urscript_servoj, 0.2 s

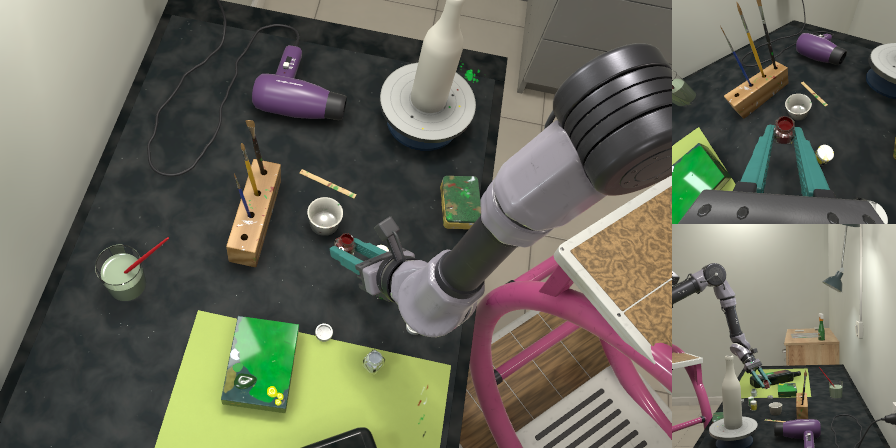R joints -77 57 -2 112 -111 52 -17, 536 399 111, 75 4 -66, -8 -99 -15, 27. Camera 136 761 1190, 37 -30 -88, -55 -83 6
servoj([-1.3370, 0.9988, -0.0399, 1.9489, -1.9460, 0.9093, -0.2896])
rq_move(168)

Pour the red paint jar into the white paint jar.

servoj([-1.2602, 1.0200, -0.0091, 1.8533, -1.7907, 0.9093, -0.3164])
rq_move(255)
